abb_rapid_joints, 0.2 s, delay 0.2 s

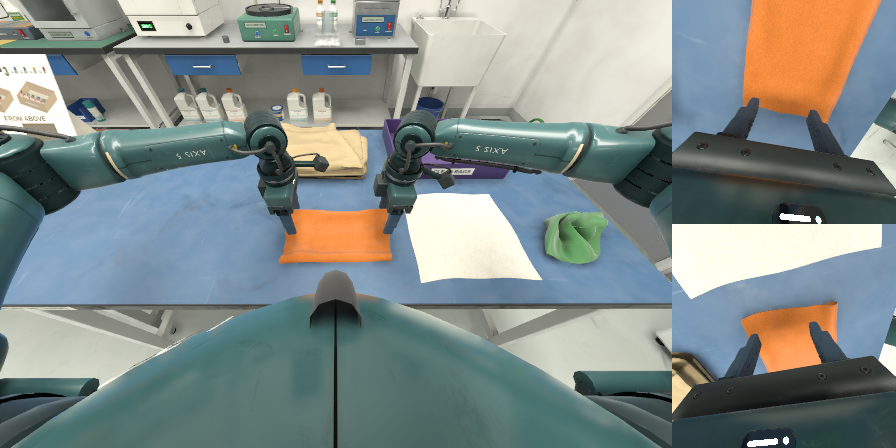R joints 88 36 -96 102 -92 80 -24, 451 -120 62, 0 6 -100, -100 0 0, 68. L joints 84 34 -91 101 -95 82 -22, 450 101 62, 1 -7 -100, -100 0 -1, 68. Torso joints 347. Base. Head 0 52. Camera 105 0 468, 62 0 -78, 0 -100 0
T_ROB_R: MoveAbsJ [87.6,36.1,-96.4,101.8,-92.2,79.8,-24.3], vmax, fine, tool0;
T_ROB_R: g_MoveTo 68.0;
T_ROB_L: MoveAbsJ [83.7,33.8,-91.5,101.3,-94.9,82.5,-22.2], vmax, fine, tool0;
T_ROB_L: g_MoveTo 67.5;
Set_torso [346.6];
Set_base [0.0,0.0,0.0];
Set_head [-0.1,51.5];

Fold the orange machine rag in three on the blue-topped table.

T_ROB_R: MoveAbsJ [86.7,37.5,-97.0,106.0,-93.5,79.1,-21.4], vmax, fine, tool0;
T_ROB_L: MoveAbsJ [82.7,35.2,-92.1,105.6,-96.4,81.8,-19.2], vmax, fine, tool0;
Set_head [-0.2,51.5];
